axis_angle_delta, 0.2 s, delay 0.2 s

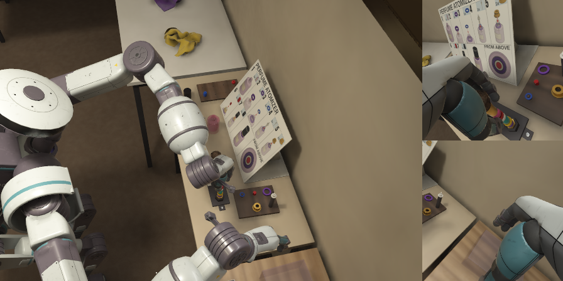R 619 -598 296, 0 0 -100, 100 0 0, 119, tips 21 -14 152, 30 130 154, 6 130 155. L 673 -270 138, 1 -2 -100, -75 -67 1, 31, tips 21 -32 153, 33 -83 154, 9 -83 154. Camera 306 -910 1409, 26 53 -81, 91 -41 3

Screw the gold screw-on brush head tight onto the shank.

right position: 0.0 0.0 0.0; rotation: 0.86 -0.51 0.06 0.1; thumb: 0.0 0.0 0.0
left position: 0.0 0.2 -0.3; rotation: 0.02 0.02 1.00 47.2; gripper: 2.3; thumb: 0.0 -0.4 0.0; index: 0.0 0.4 0.0; middle: 0.0 0.5 0.0
